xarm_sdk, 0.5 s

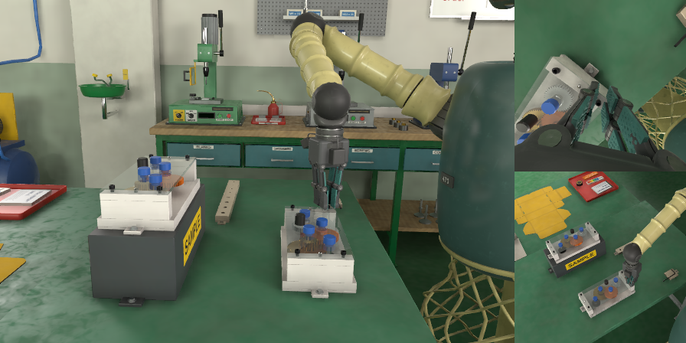R 504 16 944, -1 0 -100, -96 -28 1, 16. Base. Camera 761 1029 1271, -9 -97 -25, -100 8 2
arm.set_servo_cartesian([504.5, 16.3, 943.6, 179.6, 0.1, -73.7])
arm.set_gripper_position(122)
base.move(0.0, 0.0, 0.0)

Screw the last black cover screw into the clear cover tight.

arm.set_servo_cartesian([510.4, 22.6, 942.9, 180.1, 0.5, -14.9])
base.move(0.0, 0.1, 0.0)
